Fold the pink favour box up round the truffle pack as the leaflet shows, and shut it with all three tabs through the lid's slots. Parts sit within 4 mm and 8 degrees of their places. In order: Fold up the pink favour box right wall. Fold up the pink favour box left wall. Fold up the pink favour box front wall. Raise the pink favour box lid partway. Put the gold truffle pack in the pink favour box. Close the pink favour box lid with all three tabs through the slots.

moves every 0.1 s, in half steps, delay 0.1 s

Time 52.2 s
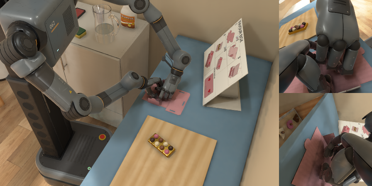C549 R528778492550584478555489583004t517532608i525561609m506544574r487540567e442710414 L533783493481598507532499595023t517481608i526427609m506456575r487460566e500674540

R482468509511502522500
R472472513513502530500
R468476517514500532500
R468480517513500530500
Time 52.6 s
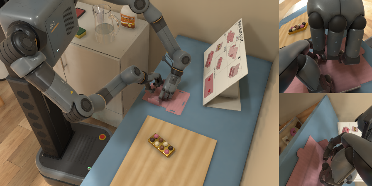C549 R522772495535593486557491582003t517532608i525561609m506544574r487540567e446705409 L533783493481598507532499595022t517481608i526427609m506456575r487460566e500674540

R472484513512500526500
R486490508506500515500
R497498502502500506500
hold
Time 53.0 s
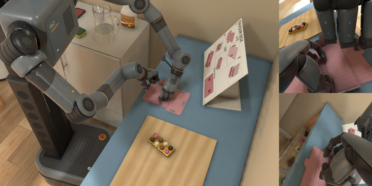C549 R517769498520598492558494581003t517532608i525561609m506544574r487540567e448703407 L533783493481598507532499595023t517481608i526427609m506456575r487460566e500674540

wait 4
R503500500
hold
hold
hold
R496508501503500508500t500495500i501505500
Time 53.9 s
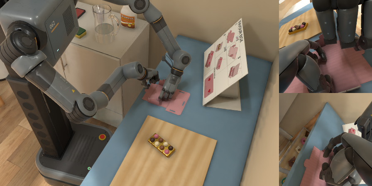C549 R517769498520598493558494581003t517532608i525561609m506544574r487540567e448703407 L533783493481598507532499595023t517481608i526427609m506456575r487460566e500674540

R491516504508500514500t500490501i501509500e509490498
R489518506508500517500e512488499
R490516503508500517500t500495500
R489516506508498517500
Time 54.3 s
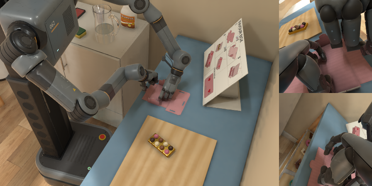C549 R514772499509600498558496581017t517523608i526569609m506544574r487540567e450701407 L533783493481598507532499595023t517481608i526427609m506456575r487460566e500674540

R491516504506498515500t500500499
R492510503504500509500
hold
hold
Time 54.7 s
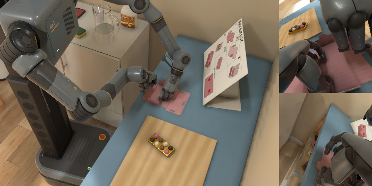C549 R512774500502600502558498581017t517523608i526569609m506544574r487540567e451700408 L533783493481598507532499595022t517481608i526427609m506456575r487460566e500674540

hold
R498520501
R497540502
R497540502
R498528501
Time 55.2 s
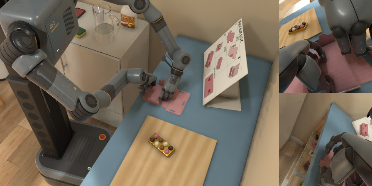C549 R512780500502600502558498581017t517523608i526569609m506544574r487540567e450702410 L533783493481598507532499595022t517481608i526427609m506456575r487460566e500674540

R500514500
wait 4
R500504500
hold
hold
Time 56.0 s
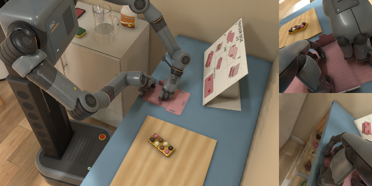C549 R511782500502600502558498581017t517523607i526569609m506544574r487540567e449703411 L533783493481598507532499595022t517481608i526427609m506456575r487460566e500674540

R504504499t500505501i500495500
R506504498
R506506498i500495500
Ri500495500 Lt500502502
Ri500495500
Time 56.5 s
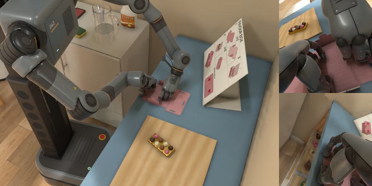C549 R512782500502600502558498581011t518527607i526565609m506544574r487540567e450703411 L533783493481598507532499595023t517481608i526427609m506456575r487460566e500674540

Rt499502500i499495500
Rt499503500i500500499
Rt500501500i500501500
Ri500498499r500500499
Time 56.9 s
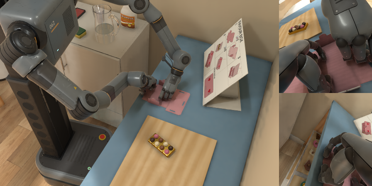C549 R512782500502600502558498581008t518528607i525562609m506544574r487540567e450703411 L533783493481598507532499595022t517480608i526427609m506456575r487460566e500674540

Rt500502499i500495498m500500497r500500497
hold
Rm500500497r500500497
Rm500500497r500500497
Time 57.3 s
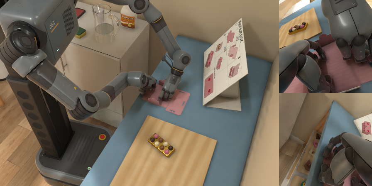C549 R512782500502600502558498581008t518529607i525562609m506544572r487540565e450703411 L533783493481598507532499595022t517481608i526427609m506456575r487460566e500674540

Lt500501501
Rm500500497r500500497
hold
Rm500500497r500501497
R502504499
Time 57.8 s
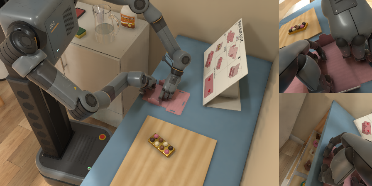C549 R512782500502600502558498581008t518529607i525562609m506544568r487540560e450703411 L533783493481598507532499595022t517480608i526427609m506456575r487460566e500674540

R502496499
R503488500m500501498r500501499
R504482499i500495499m500501499
R504480499t500501500i500497499m500500501r500500501 Lt499502502
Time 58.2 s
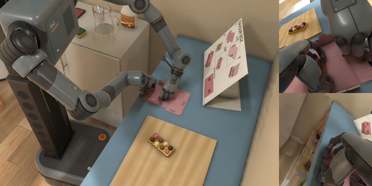C549 R512781500502600502558498581008t518529607i525562609m506544566r487541558e450702410 L533783493481598507532499595022t518480607i526427609m506456575r487460566e500674540

R506478498
R508478497t500501499m500500502r500500502
R508482497498500494500t500502500i500499500m500500502r500500502
R510484497493500488500i500501501m500500508r500499507
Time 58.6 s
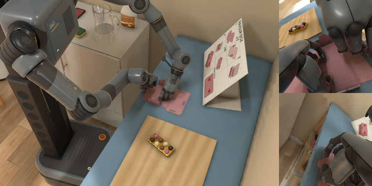C549 R513776499502600502558498581006t518529607i525559608m506544567r487542559e451701408 L533783493481598507532499595022t517480608i526427609m506456575r487460566e500674540

R514488495491500482500t500501500i500500501
R517490492490500477500t500502500i500502500r500499505
R520492490488500474500i500501500
R523496490487500472500
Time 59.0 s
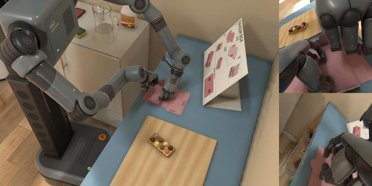C549 R517773497518598494558494582004t518531607i525560608m506544575r487540566e448703408 L533783493481598507532499595022t517480608i526427609m506456575r487460566e500674540

R526498491487500472500
R526502491487500472500e489512508 Lt500502501
R524506489487500472500e487514512
R523512490487498472500
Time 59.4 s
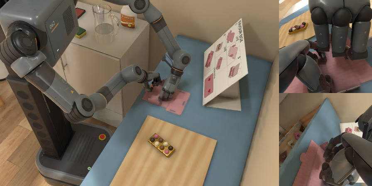C549 R522772495535592485557492582003t518532607i525560609m506544575r487540567e446706410 L533783493481598507532499595022t517480608i526427609m506456575r487460566e500674540

R521518491490498477500
R517524492492500483500
R514528492496500491500
R509530496
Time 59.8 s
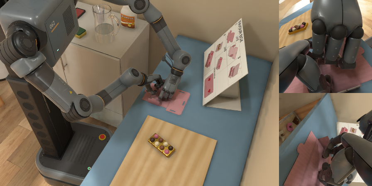C549 R528776492551583478554489583003t518532607i525560609m506544575r487540567e441710415 L533783493481598507532499595023t517481607i526427609m506456575r487460566e500674540

R506522498 Lt499501501
R504512499
R503504500
R502500499
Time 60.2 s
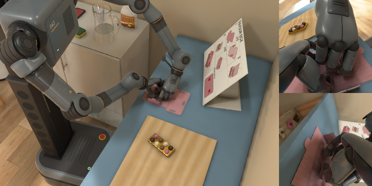C549 R529780492551583478554489583003t518532607i525560609m506544575r487540567e441711416 L533783493481598507532499595023t517481607i526427609m506456575r487460566e500674540

R498488501501500502500
R494474502502500506500
R489468506505500514500
R482468509510502523500
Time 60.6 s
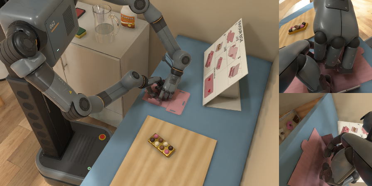C549 R528776492549585479554489583003t518532607i525560609m506544575r487540567e443709413 L533783493481598507532499595023t517481607i526427609m506456575r487460566e499674540

R472470513515502529500
R466478515514500532500
R466482515513500530500e527472479
R471484515512500526500
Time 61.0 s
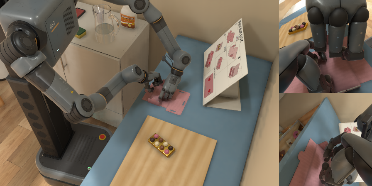C549 R520771496530595488557492582003t518532607i525560609m506544575r487540567e447704408 L533783493481598507532499595023t517481607i526427609m506456575r487460566e500674540

R486490508506500515500
R498496504502500506500 Lt500500501
hold
hold
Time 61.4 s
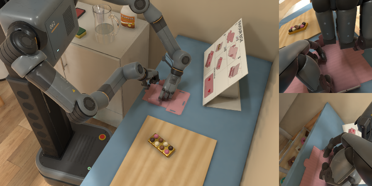C549 R517769497520598493557494582003t518532607i525560609m506544575r487540567e449702407 L533783493481598507532499595022t517481607i526427609m506456575r487460566e500674540

hold
hold
R494508502503500508500t500494500i501506500
R488514504508500514500t500491500i501509500
R486516505508498517500i501508500
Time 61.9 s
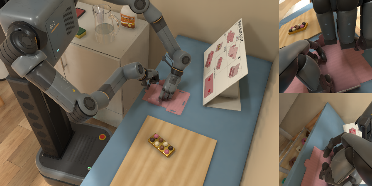C549 R516770498518598494558495582005t518531607i525561609m506544575r487540567e449702407 L533783493481598507532499595022t517480607i526427609m506456575r487460566e500674540

R488516504508498517500
R486516505508500517500
R486514505506500515500
R492508503504500509500
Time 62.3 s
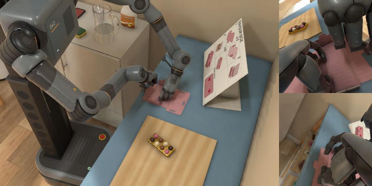C549 R512774499504600500557497582017t518524607i526569609m506544575r487540567e451700407 L533783493481598507532499595022t517480607i526427609m506456575r487460566e500674540

R498502501
hold
hold
hold
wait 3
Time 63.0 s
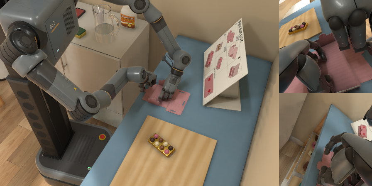C549 R512774500502600502558498582017t518524607i526569609m506544575r487540567e451700407 L533783493481598507532499595022t517480607i526427609m506456575r487460566e500674540

R498520501
R498540501
R498540501
R500528500
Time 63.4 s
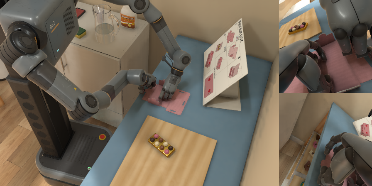C549 R511780500501600502558498582017t518524607i526569609m506544575r487540567e450702409 L533783493481598507532499595022t517480607i526427609m506456575r487460566e500674540

R500516500
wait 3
Rt500499501
R503502498t500504500i500495500
R506502498
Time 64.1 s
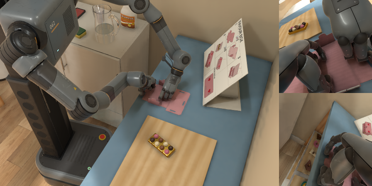C549 R511782500502600502558498582017t518524607i526569609m506544575r487540567e450703411 L533783493481598507532499595022t517480607i526427609m506456575r487460566e500674540

R509504498t500504500i500495500
Ri500495500
Rt499502501
Rt499502501i499496501
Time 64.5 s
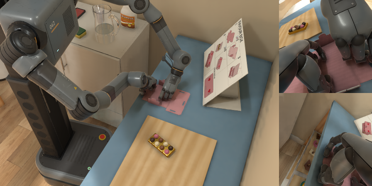C549 R512782500502600502558498582010t518527607i525563609m506544575r487540567e450703411 L533783493481598507532499595022t517480607i526427609m506456575r487460566e500674540

Rt499500500i499495500
Ri500499499
Rt500503499i500497498m500500497r500500498 Lt500501501
Rr500500497
Rt500504499i500496498m500500497
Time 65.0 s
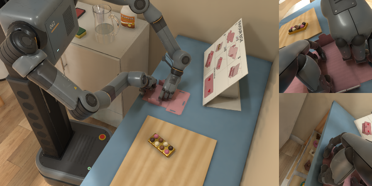C549 R512782500502600502558498582008t518528607i525561609m506544573r487540566e450703411 L533783493481598507532499595022t517480607i526427609m506456575r487460566e500674540

R502500499m500500497r500500497
R504494499
R504486499m500500497r500500497
R506480498m500500497r500500497
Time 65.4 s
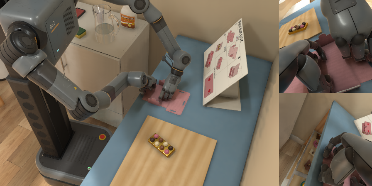C549 R512782500501600502558498582008t518528607i525561609m506544570r487540563e450702411 L533783493481598507532499595022t517480607i526427609m506456575r487460566e500674540

R506484498m500500497
Rm500500497r500501498
R504498499
Rr500501499
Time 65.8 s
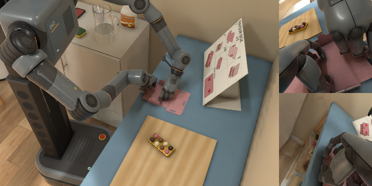C549 R513779499501600502558498582008t518528608i525561609m506544566r487541559e451701409 L533783493481598507532499595022t517480607i526427609m506456575r487460566e500674540

hold
R507494500500502500500
R512486496500504500500
R515480494498504494500
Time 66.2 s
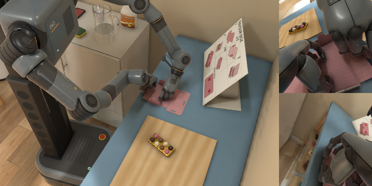C549 R513778499502600502558498581007t517529607i525560608m506544565r487541559e451701409 L533783493481598507532499595022t517481607i526427609m506456575r487460566e500674540

R512482496495504486500t500503500r500501499 Lt500500501
R509490498495504486500t500502500
R506496498t500499501i500503502m500499510r500499508
Rt500500501m500500507r500499506
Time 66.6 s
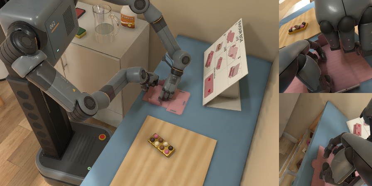C549 R516775498509600498561496579002t518533607i525557607m506544566r487542558e449703408 L533783493481598507532499595022t517480607i526427609m506456575r487460566e500674540

Rm500500506r500499506
Rm500501503r500499503
hold
hold
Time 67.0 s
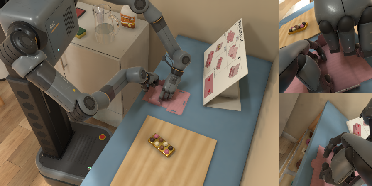C549 R516775498509600498561496579003t517532608i525560609m506544574r487540566e449703408 L533783493481598507532499595022t517480607i526427609m506456575r487460566e500674540

L500500500500500500500
hold
hold
Lt500501501
L500502500
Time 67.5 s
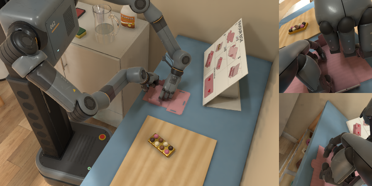C549 R516775498509600498561496579003t518532608i525560609m506544575r487540567e449703408 L533783493481598507532499595022t517480608i526427609m506456575r487460566e500674540

Rt500497500i501504500 L500500500
R494500502502498503500t500491500i501509500 L500496500
R488500504502496506500i501509500 L499494498
R486500505502496506500 L497496492498496501500e498502511
R485500506503498508500 L493500490498494501500t500500499e497508512
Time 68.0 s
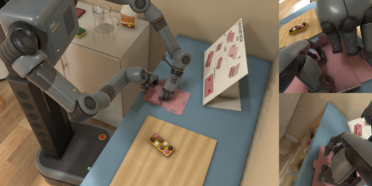C549 R515775498507600500559496580014t517525608i526567609m506544575r487540567e449702408 L533782493481598507532499595023t517481608i526427609m506456575r487460566e500673540

R485500506503498508500 L496502495e496508508
R489500506502496506500 L499502498
R494500502
hold
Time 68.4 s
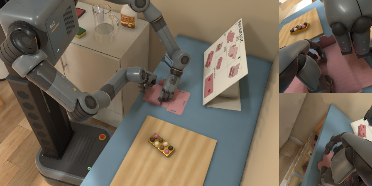C549 R512775500502600502557497582017t517523608i526570609m506544575r487540567e451701407 L532783492480598506529500596023t517481608i526427609m506456575r487460566e499675542

hold
hold
hold
R499520498500498500500 L502502499500498500500
R500540497 L502506499
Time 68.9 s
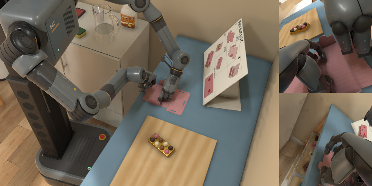C549 R511776500502600502557498582017t517523608i526570609m506544575r487540567e450701408 L533783492480598506529500596023t517481607i526427609m506456575r487460566e499675542

R500538497500498500500 L500506500500498500500e495514506
R502528499 L500506500500498500500e493514508
R500516500
Lt499500501
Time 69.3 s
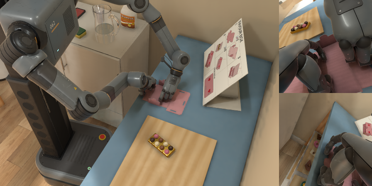C549 R511782500502600502556497583017t517524607i526569609m506544575r487540567e450703410 L533783492480598506528500596023t518481607i526427609m506456575r487460566e499676543

hold
Rt500499501
Rt500502501i500497500
R503504498t500504500i500495500
R506504495
Ri500495500 Lt499500501
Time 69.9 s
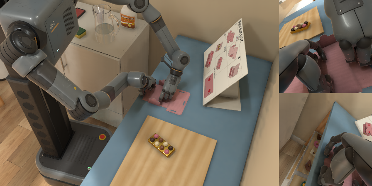C549 R511782499502600502556498583014t517525607i526567609m506544575r487540567e450702410 L533783492481598506528499596023t518481607i526427609m506456575r487460566e499676543

Rt500502501i500495501
Ri500496500
Rt500502501i500495500
Rt500503500i500497500 Lt498500502
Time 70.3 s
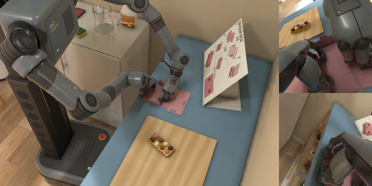C549 R512782499502600502556497583008t518528607i525561609m506544575r487540567e450702410 L533783492481598506528499596023t518481607i526427609m506456575r487460566e499676543

Rt499500500i500499500
Rt500503499i500497498m500500499r500501499
Rt500506498i499493496m500500497r500500497
Rt501509497i499491495
R503498498m500500497r500500497
R503490498500502500500t501509497i499490495m500500497r500500497
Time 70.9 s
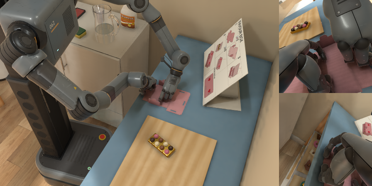C549 R512782499502600502556498583007t518529607i525561609m506544572r487540564e450702410 L533783492481598506527499596022t517480608i526427609m506456575r487460566e499676543

R505482496m500500497r500500497
R508482497500502500500m500500497r500500497
R510480497
R512480496500502500500t502510496m500500497r500501497 Lt499501501
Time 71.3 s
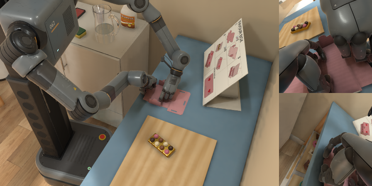C549 R513779499502600502558498582007t517528608i525560609m506544569r487540560e450701409 L533783492481598506527499596022t517480608i526427609m506456575r487460566e499676543

R514482495499502496500
R515484494497502492500 Lt500501501
R512492496t502510495m500500497r500501499
R506498498499502498500
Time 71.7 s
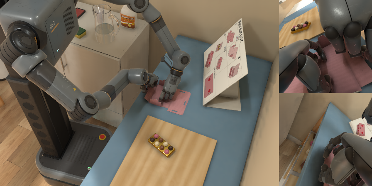C549 R515775498505600501559497581007t517528608i525559609m506544566r487541558e450701408 L533783492481598506528499596022t516480608i526427609m506456575r487460566e499676543

Lt501501501
Rr500501499
R503500500499498498500
R508496494495494486500 L496508501
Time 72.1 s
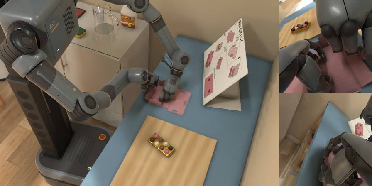C549 R515775497505600500559497580007t517528608i525559609m506544564r487542557e450701408 L533783492481598506528499596022t516480608i526427609m506456575r487460566e499676543

R513490490489492476500 L496510501t501501501
R519492488488496471500
R522494489488498471500
R524498489488498471500 Lt502501502
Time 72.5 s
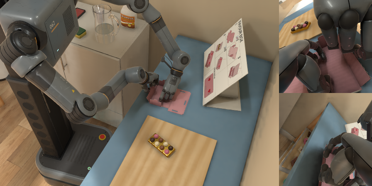C549 R518773496520598494555493583007t518529608i525560609m506544564r486543556e448703407 L533783492481598506528499596022t517480607i526427609m506456575r487460566e499677543

R526504491487496472500
R526510491487496472500
R523514490488496474500 Lt502501502
R512512496492498483500
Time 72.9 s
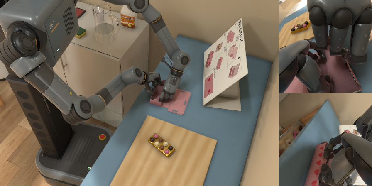C549 R524772493541590486552490585007t518529607i525560609m506544564r486543556e444707409 L533783491481598506528499596022t517480607i526427609m506456575r487460566e499677543

Rt501508497i500493497m500501500
R501502504t500504500i500499501
Rt500502501i500499501r500500501
Rt500503500i500497500m500500501 Lt499501502
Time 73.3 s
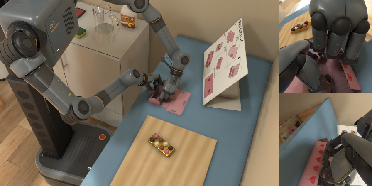C549 R526773492548586483550489586000t518538604i524551605m506545564r486543556e442709410 L533783492481598506528499596023t519481608i526427609m506456575r487460566e499676543

Rt500505499i499495499
Rt500506499m500499500
Ri500495498m500500499r500500499 L502502499500500500500t499501501
Rt501506498i500494497
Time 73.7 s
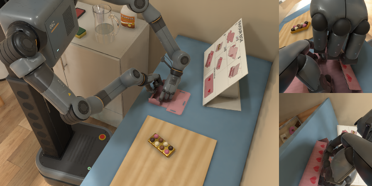C549 R526773492548586483550489586000t518539605i524549606m506545564r486543557e442709410 L533783492481598506528499596023t518481608i526427609m506456575r487460566e499676543

Rt501506498 L501502502
Lt498500501
hold
Rt501503498i500496498m500500499r500501499
